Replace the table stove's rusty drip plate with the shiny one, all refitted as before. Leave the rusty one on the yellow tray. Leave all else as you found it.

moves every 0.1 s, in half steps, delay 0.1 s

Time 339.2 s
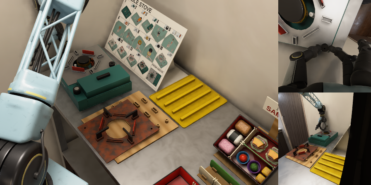C541 R410713552500600499424500435021t500477675i530607670m500521677r470608670e458586464

R500498500500512500500t500499500i500506496m500500499r500505497
R500500500500462500500t500499500m500501500r500504497
R500500500500424500500t500499500
R502500498500410502500t500499500m500501500
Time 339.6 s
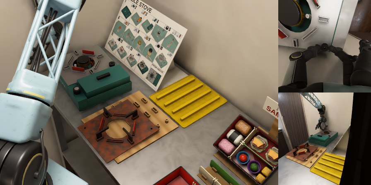C541 R410713552501600500428500431025t500475676i530612667m500523678r470612667e456585464

R500500498500408502500t500498500
R500500498500424500500t500502500i500511491m500496499r500512491
R498500500500456500500t500506499i500506495m500491498r500507495
R500500500500498500500t500509497i500496503m500487496r500497502
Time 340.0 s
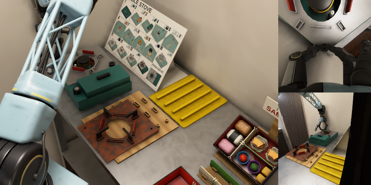C541 R410713551501600499480500402025t500475676i530618663m500522677r470618663e462589465

R502500500500546500500i500492506r500493506e492492497
R500500500500578500500t500508497i500492506m500488496r500494504
R500498500500588500500t500508498i500492505r500498501
R500498500500590498500i500492505
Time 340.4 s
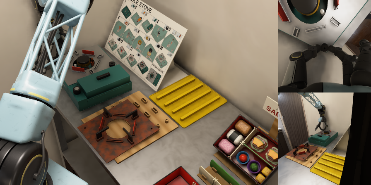C541 R410713552500600499445500416021t500477675i530611667m500521677r470609670e460588465

R502500500500574498500t500504499i500498501m500494498
R502498500500542500500t500500499i500505497m500499500r500505497
R502500500500496500500t500499500m500501500
R500500500500448500500
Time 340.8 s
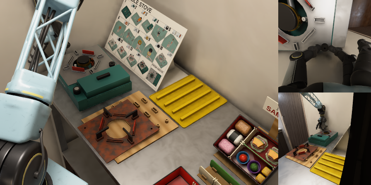C541 R410713552501600499415500447023t500476675i530609668m500522678r470606672e455584464

R500500498500418500500t500499500m500500499
R502500498500408502500t500498500m500501500
R500500500500410502500t500499500i500513490r500507495
R500500500500432500500t500503499i500511491m500495499r500514488
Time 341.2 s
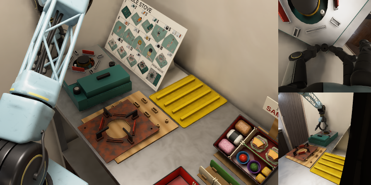C541 R410713552501600499468500405027t500474675i530615665m500524678r470611669e462589465

R498500500500464500500t500507498i500502498m500490497r500510492
R500498500500486500500t500509498i500492506m500487496r500501499
Ri500492506r500496503
Ri500492506r500494504
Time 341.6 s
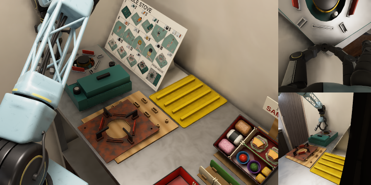C541 R410713552501600499485499401021t500477675i530616664m500521677r470615665e463590465

Ri500492505r500496503
R500500498500502500500i500492505
R500500498500528500500i500492505m500488496r500501499e498496498
R500500500500562500500i500492505
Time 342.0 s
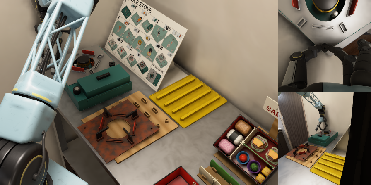C541 R410713552501600499482500402021t500477675i530607670m500521677r470608670e463590465

R500500500500582500500i500492504
R500498500500588500500t500507498i500494503r500497502
R500498500500588498500t500506498m500490497r500496502
R500500500500564498500t500503499i500501500m500496499r500499501
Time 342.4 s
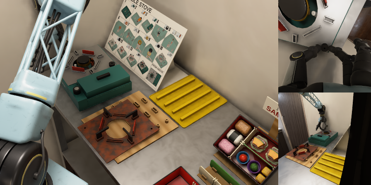C541 R410713552501600500423500437021t500477675i530598675m500521677r470606671e456585464

R500498500500530500500t500499500i500503499m500500499r500502499
R502500500500482502500m500501500
R500500500500436500500t500499500
R500500500500414500500t500499500m500501500r500502498
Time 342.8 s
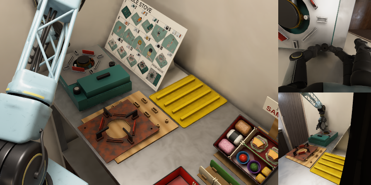C541 R410713552501600500429500430024t500476675i530601674m500523677r470607671e457585464

R500500500500408500500t500498500m500501500
R502500498500414502500t500501500i500524483m500499500r500518486e538526503
R500500498500442502500t500504499i500521486m500493498r500517487
Rt500508498i500509494m500488497r500511492
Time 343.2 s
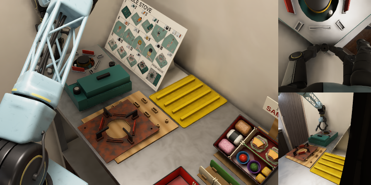C541 R410713552501600499477499403026t500475676i530613667m500524678r470613667e462589465

R498500500500526498500t500508497i500495503m500488496r500497502
R500500500500568498500t500508498i500492506r500492506
R500498500500586500500i500492505m500489497r500492506
R500498500500590500500i500492505r500492505
